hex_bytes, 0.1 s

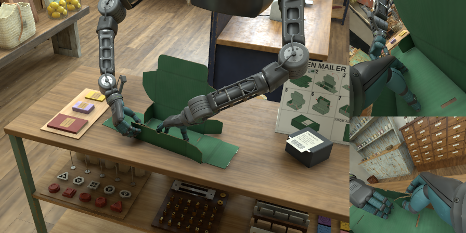R -131 885 1201, 80 57 -18, -31 13 -94, 12, tips 16 33 122, 21 60 124, 4 61 124, -12 61 121. L 8 921 1186, -3 100 4, 85 4 -52, 93, tips 17 11 123, 21 -96 127, 5 -98 125, -13 -102 122. Base. Camera 1776, 1 57 82, 100 -1 0

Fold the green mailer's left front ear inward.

816808812800800800FFF7F27FC80E7FE7C77E88027C57EC8007DD8008008008008008008002EA800800800800800800800800800800800800800800800
